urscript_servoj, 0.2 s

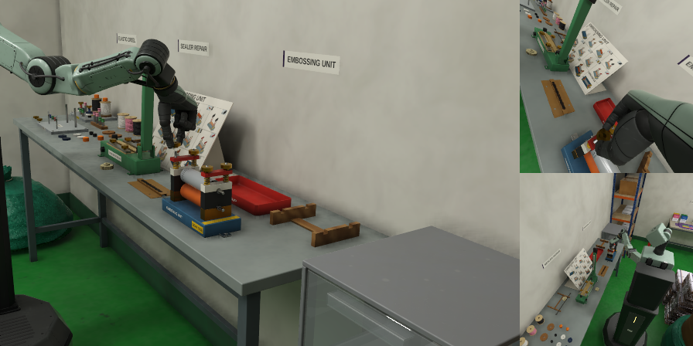R joints -30 61 46 38 -104 -79, 621 450 207, 0 0 -100, -50 87 0, 11, tips 20 35 148, 21 77 150, 8 54 76, -14 52 68. Torso joints 617. Base. Camera 1986 -219 534, -79 55 -26, 57 82 3
servoj([-0.5177, 1.0688, 0.8080, 0.6708, -1.8113, -1.3845])
rq_move(231)
set_thumb([0.020, 0.035, 0.148])
set_index([0.021, 0.077, 0.150])
set_middle([0.008, 0.054, 0.076])
set_ring([-0.014, 0.052, 0.068])
set_torso([0.617])
set_base([0.000, 0.000, 0.0000])

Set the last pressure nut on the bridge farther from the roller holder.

servoj([-0.5174, 1.0662, 0.8071, 0.6699, -1.8088, -1.3871])
rq_move(255)
set_thumb([0.022, 0.046, 0.146])
set_index([0.022, 0.066, 0.147])
set_middle([0.008, 0.053, 0.076])
set_base([0.000, 0.000, -0.0002])
